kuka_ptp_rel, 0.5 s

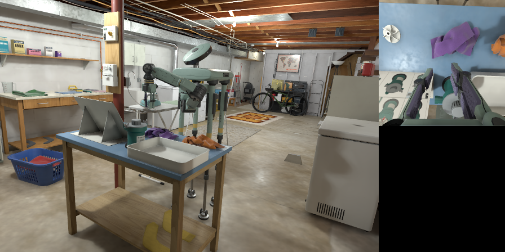R joints -47 110 60 110 59 109 106, 597 -91 235, -1 -1 -100, -1 100 -1, 41. Torso joints 588. Base. Camera 1850 999 478, -83 -50 -22, -53 85 5

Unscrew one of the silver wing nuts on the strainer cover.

PTP_REL {A1 -1.66, A2 0.76, A3 7.79, A4 -13.62, A5 6.22, A6 -0.81, A7 18.45}
